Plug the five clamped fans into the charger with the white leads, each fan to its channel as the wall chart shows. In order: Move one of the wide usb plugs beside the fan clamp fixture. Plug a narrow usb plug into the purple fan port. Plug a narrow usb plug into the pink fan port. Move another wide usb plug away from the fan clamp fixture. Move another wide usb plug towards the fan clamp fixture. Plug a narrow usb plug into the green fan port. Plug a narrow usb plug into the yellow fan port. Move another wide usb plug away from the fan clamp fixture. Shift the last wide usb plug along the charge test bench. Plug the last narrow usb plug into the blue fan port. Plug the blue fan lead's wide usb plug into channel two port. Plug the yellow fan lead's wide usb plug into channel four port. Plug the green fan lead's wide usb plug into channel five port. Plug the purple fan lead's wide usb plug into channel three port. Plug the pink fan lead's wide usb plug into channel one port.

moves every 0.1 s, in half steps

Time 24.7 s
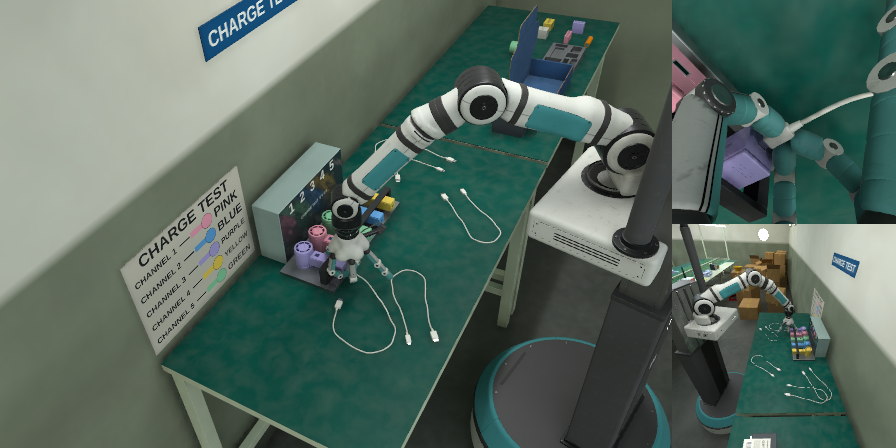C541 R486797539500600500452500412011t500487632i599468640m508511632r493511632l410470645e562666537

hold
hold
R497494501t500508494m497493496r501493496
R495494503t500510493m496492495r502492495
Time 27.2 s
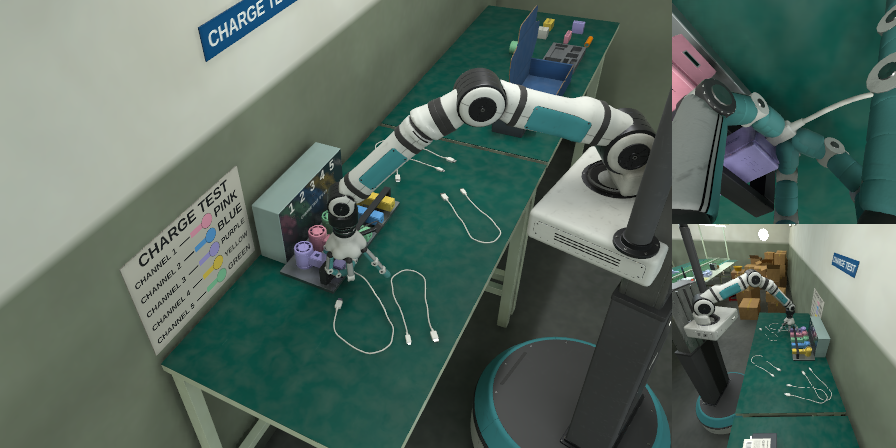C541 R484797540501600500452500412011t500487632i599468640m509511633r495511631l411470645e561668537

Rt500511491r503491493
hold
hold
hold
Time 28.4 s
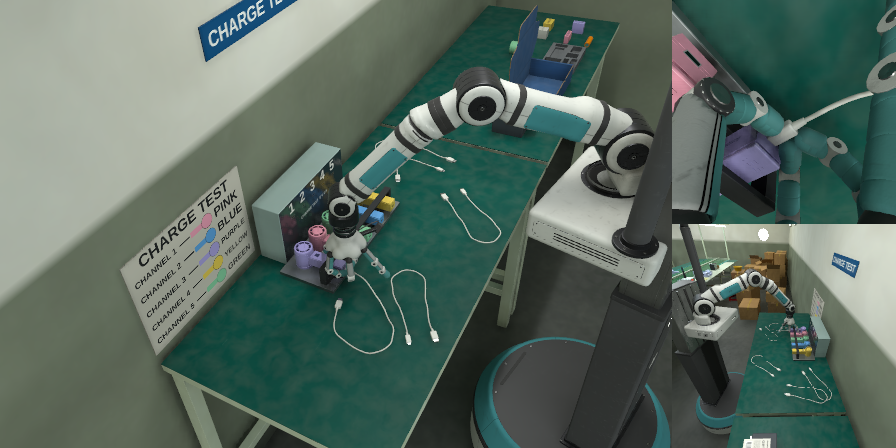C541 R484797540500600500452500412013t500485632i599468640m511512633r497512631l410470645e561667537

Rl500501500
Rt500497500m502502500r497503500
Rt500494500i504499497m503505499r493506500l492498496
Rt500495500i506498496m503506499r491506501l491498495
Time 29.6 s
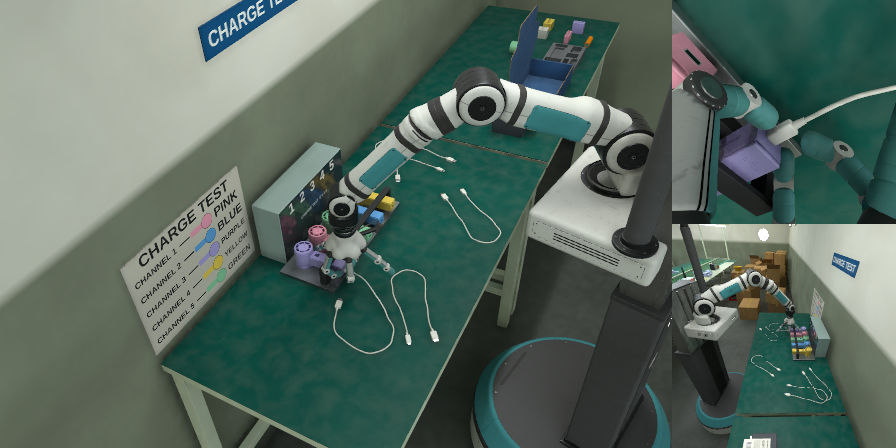C541 R484796540500600500452500412028t500479633i613463629m513517632r486519634l387463629e561667537

R507456498r503496499
R511442491500490500500
R517442480500476500500r501496498
R528458458500452500500r500500499
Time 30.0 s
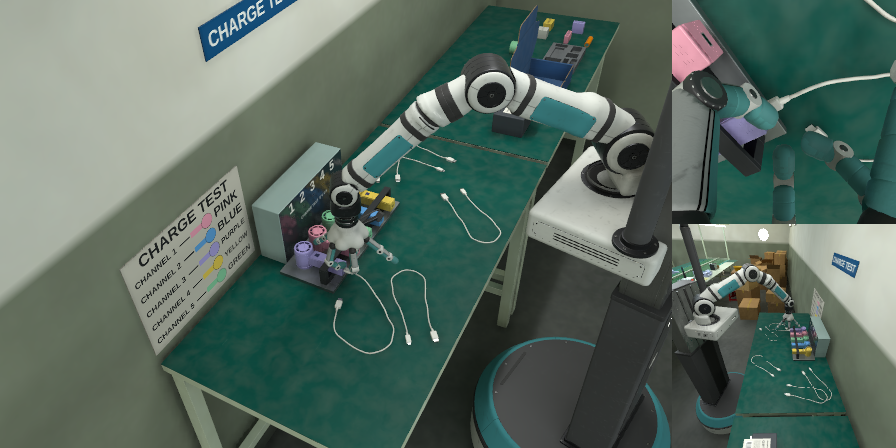C541 R486786537500600500463500407025t500479633i613464629m513517632r488515632l387463629e565659536

R540478439500430500500
R546490428500420500500
R546494427500418500500
R546496428500416500500
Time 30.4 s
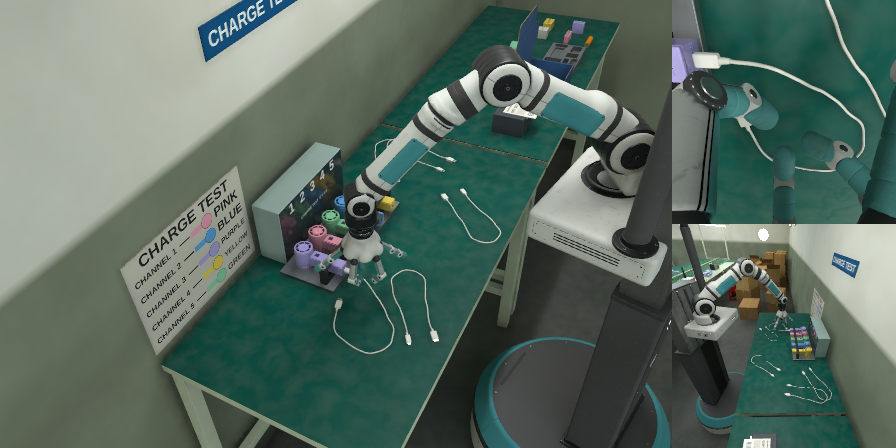C541 R496784522500600500521500402026t500479633i613464629m513517632r488516632l387463629e569651529

R548498429500416500500
R548498429500416500500
R546498427500416500500
R546500428500418500500
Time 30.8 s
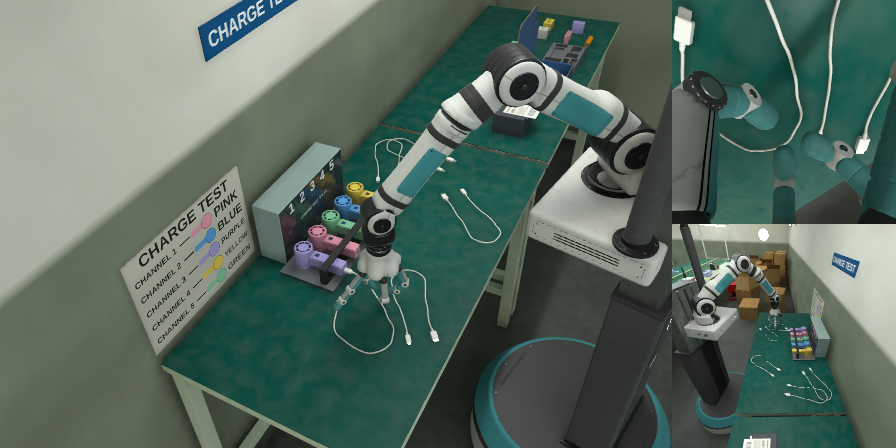C541 R505784506500600500575500434026t500479633i613464629m513517632r488517632l387463629e574647521

R544506432500418500500
R543514436499416502500
R540524439499420502500
R537538443500440500500
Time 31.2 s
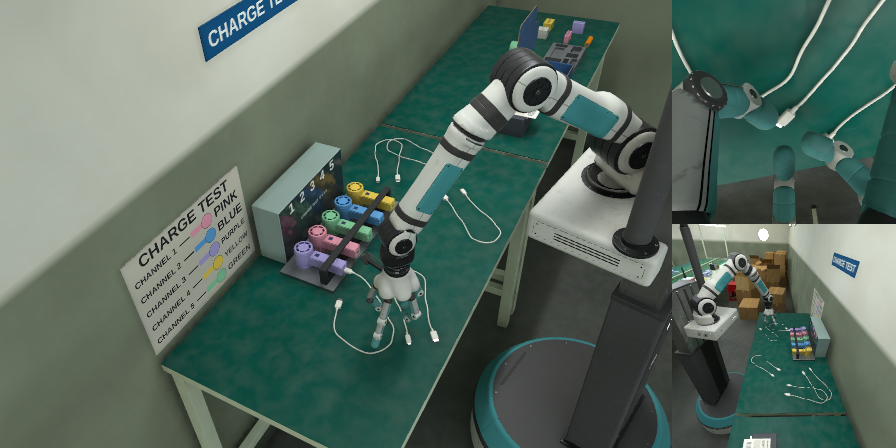C541 R513788493499600500599501486026t500479633i613464629m513517632r488517632l387463629e576646513

R533546450499460497500
R527540460499480497500
R522528471
R513512485
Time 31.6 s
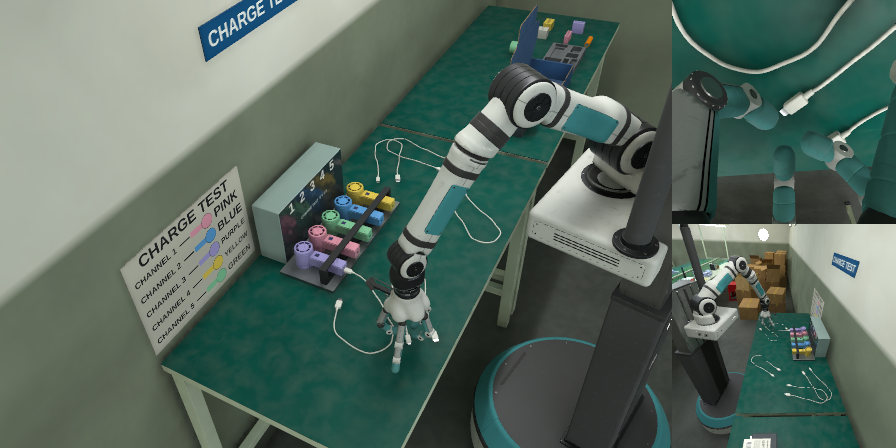C541 R518796485501600500600499499026t500479633i613464629m513517632r488517632l387463629e575651507

R506502495
hold
hold
R504510508499496502500
R505524516499492502500
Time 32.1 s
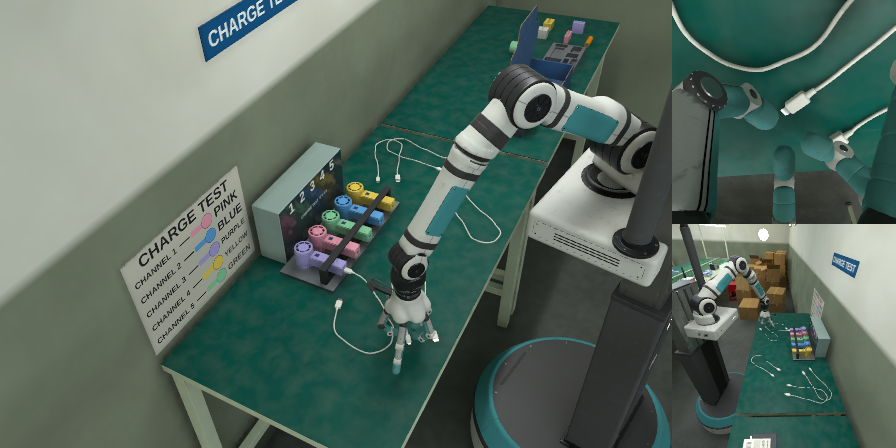C541 R518797485500600500600500500026t500479633i613464629m513517632r488517632l387463629e574651507

R507530519500492500500
R505530516500492500500
R505524512
R504518508500498500500
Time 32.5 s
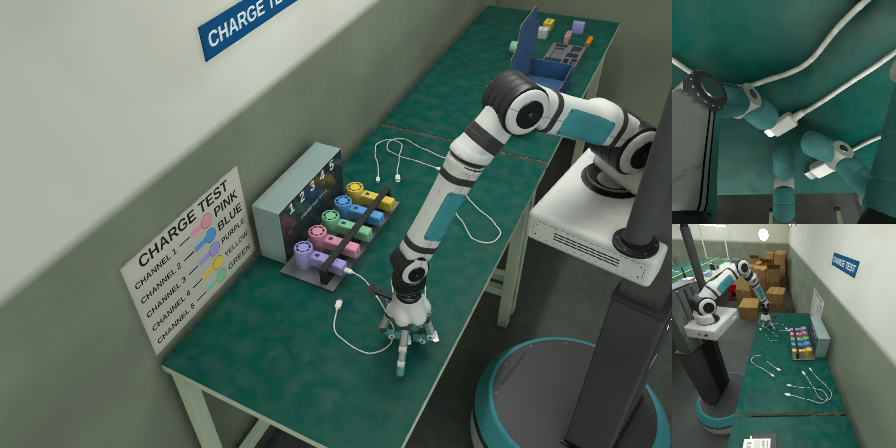C541 R519804488500600500600500506026t500479633i613464629m513517632r488517632l387463629e572655507

R503514503
R502512501
R502508501
R502502501
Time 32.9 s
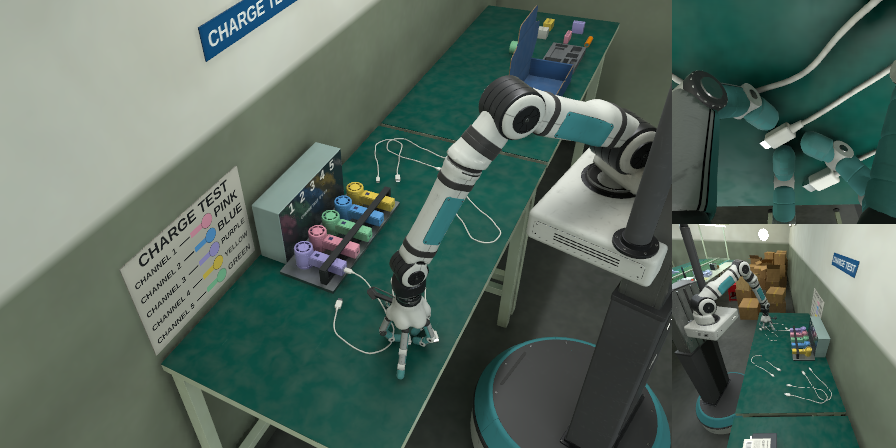C541 R519807489500600500600500506025t500479632i613464629m513517632r488517632l387463629e571657507

hold
Rt500501500m499499500r501499500
Rt500505500m497496500r502497500
hold
Rt500504500r502496500
Rt500504500m497497500r502496500
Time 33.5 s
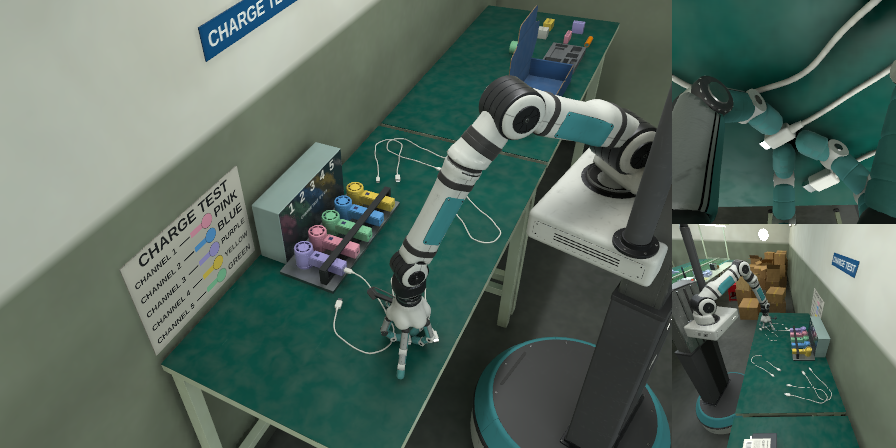C541 R519807489500600500600500506017t500484632i613464629m510514632r490514632l387463629e571657507

Rt500504501m497497501r503497501
Rt500504501m497497501r503497501
Rt500500499m500500499r500500499
Rt500502497i498500502m499498497r501498497l502501502
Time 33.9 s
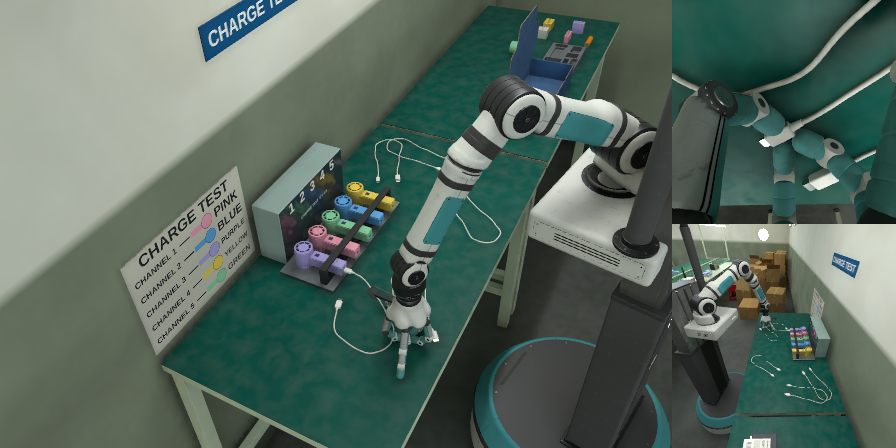C541 R519806489500600500600500506013t500487633i613464629m508512633r491512634l387463629e571657507

Ri495501505r502497497l505502505
Rt500503498i493502506l507502506
R502494501i493502506m499498499r501497499l507502506
R502488501i494502505l506502505
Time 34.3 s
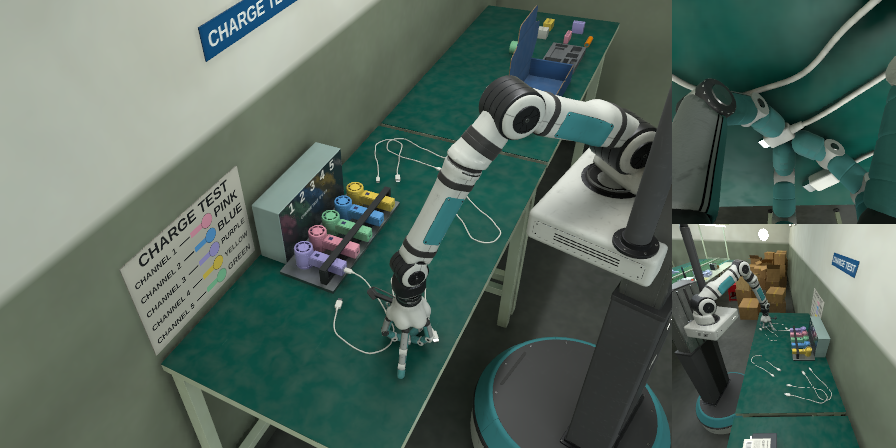C541 R519806489500600500600500506012t500487632i608465634m508512632r492512632l392465634e571657507

R502484501i494502505l506502505
R502482501
R502478501
R502476501
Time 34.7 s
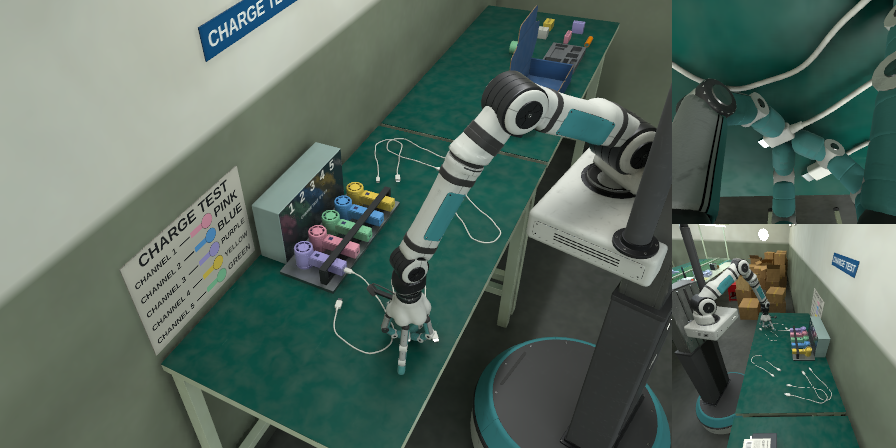C541 R519803489500600500600500506012t500487632i603467638m508512632r492512632l398467639e572654508

R502474501
R503472499
R503480499
hold
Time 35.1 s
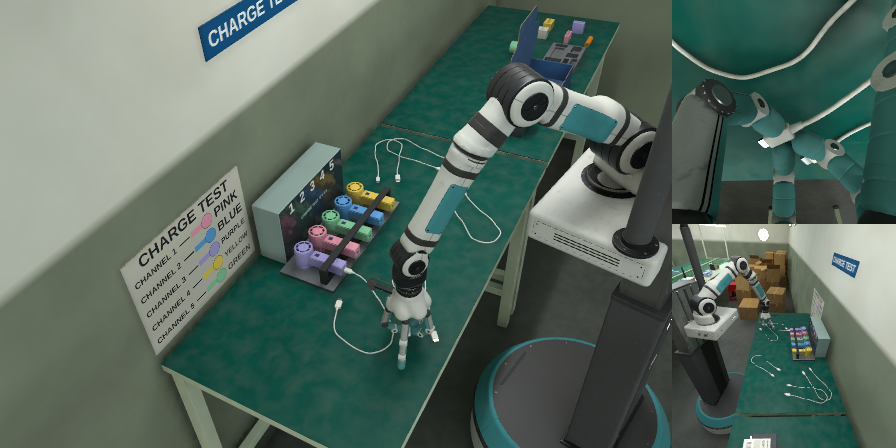C541 R519798488500600500600500506012t500487632i602467638m508512632r492512632l398467639e574651508

hold
hold
R499478508500506500500t500505497m499496497r502496496
R496458518500516500500t500506496i499500500m498494496r503494495
R489452541499540502500i499501501l501500501
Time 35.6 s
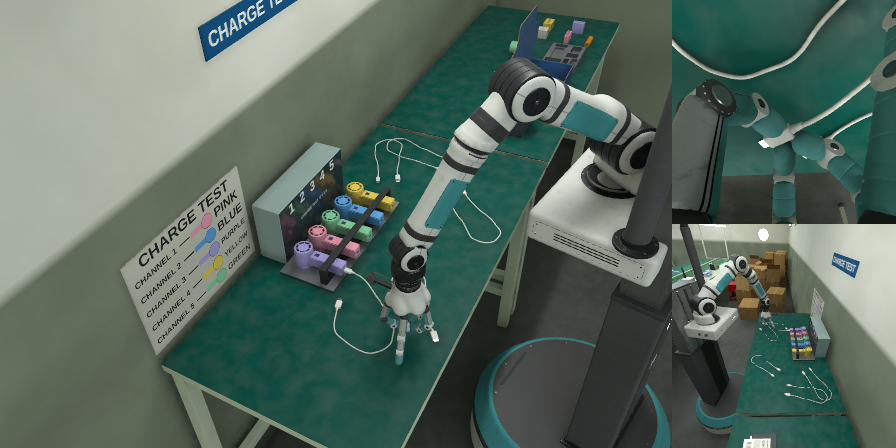C541 R519794490500600500600500500012t500487632i602467639m508512631r492512632l398467639e575648510

R484458564500562500500t500506496i499501501
R477462581500576500500i496501502
R475468586500582500500i498500501m497495497
R474476588500582500500
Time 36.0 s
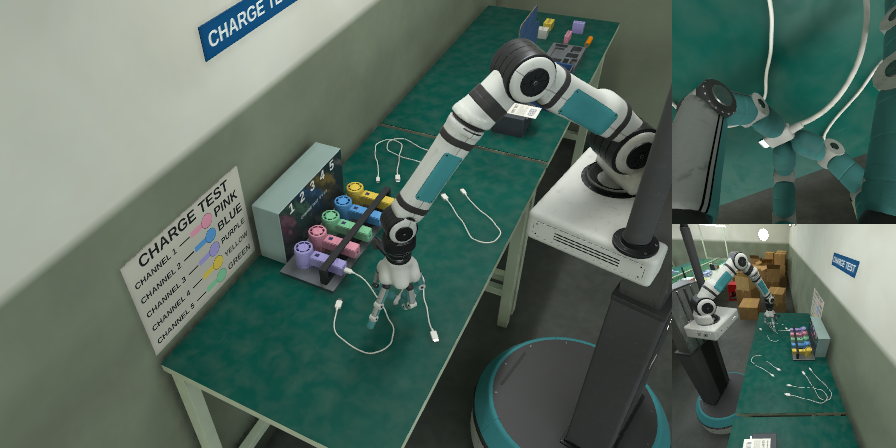C541 R514786506500600499587500450012t500487632i598468641m508511632r492512632l400467640e577643519

R474482588502582501500i497501502l501501501
R474490588502582501500
R474494590500584500500
R475496591500584500500
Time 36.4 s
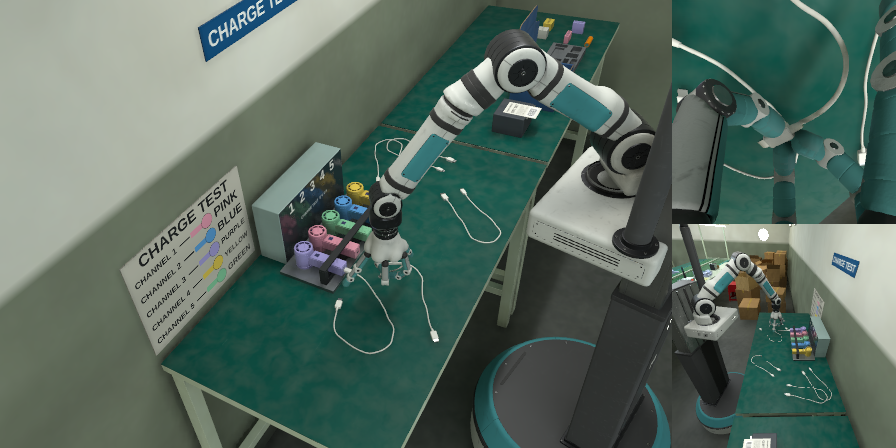C541 R508784525500600500542500409011t500487632i596469642m508511632r492512632l400468640e575644529

R473496592502582501500
R473498592501582503500
R473500592499582502500
R475502585499574502500
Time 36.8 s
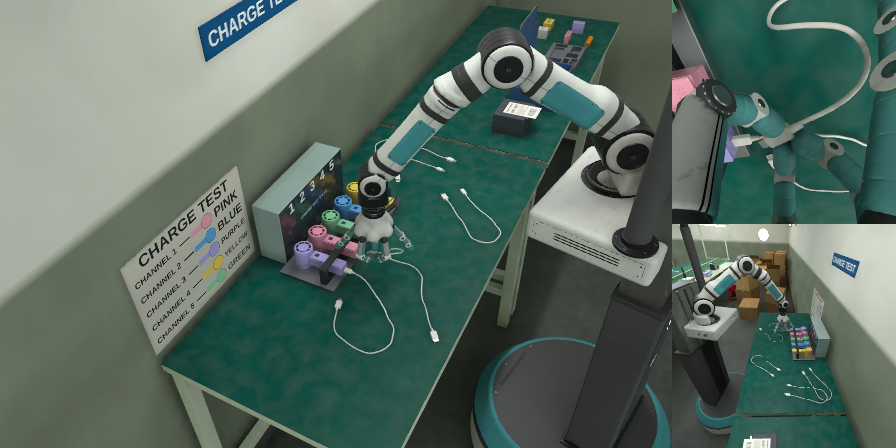C541 R502784545499600500482500402011t500487632i595469643m508511632r492512632l401468640e573647539

R480508571501562503500
R489526543501540503500
R494542519501518503500
R499542504
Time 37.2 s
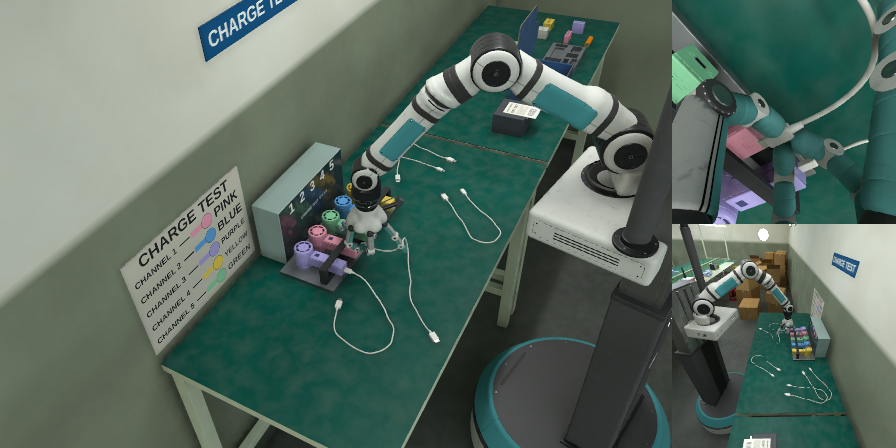C541 R498790555498600501452500412011t500487632i595469643m508511632r492512632l401468640e569653544

R500532500
R500524500
R500520500
R502510501
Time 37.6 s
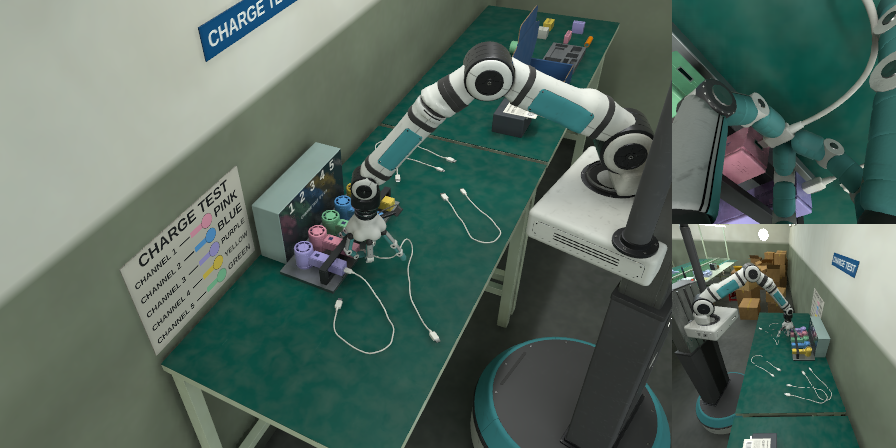C541 R497796555498600501452500412011t500487632i595469643m508511632r492512632l400468640e567657545

hold
hold
hold
hold
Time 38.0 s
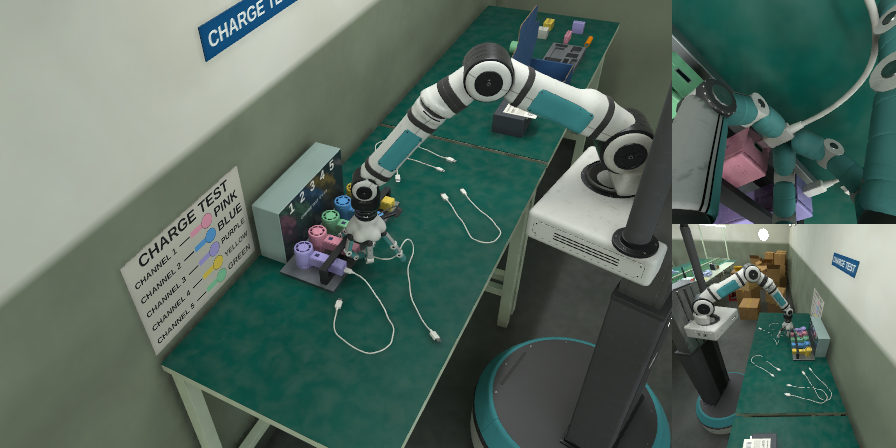C541 R497796555498600501452500412011t500487632i595469643m508511632r492512632l399468639e567657545

hold
hold
hold
hold
